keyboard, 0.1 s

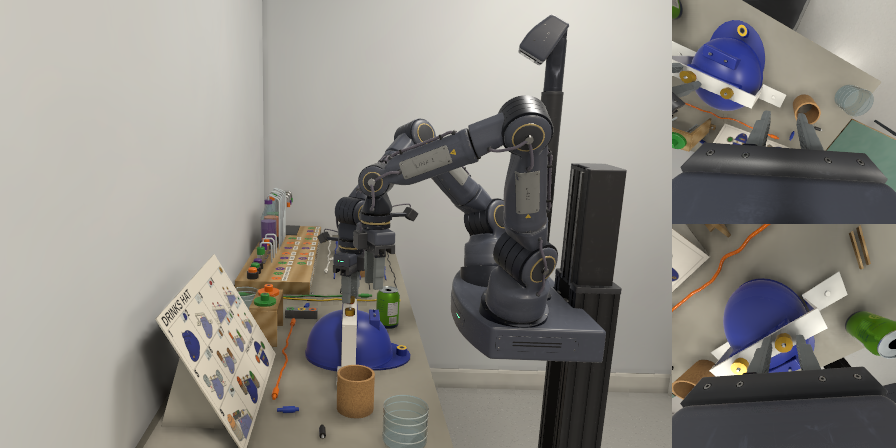R 46 504 1413, 0 100 -2, 48 1 88, 35. L 90 394 1207, 0 100 -1, 32 -1 -95, 38. Base. Camera 648, 0 22 98, 100 -2 0

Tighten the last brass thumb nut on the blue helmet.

R> q12
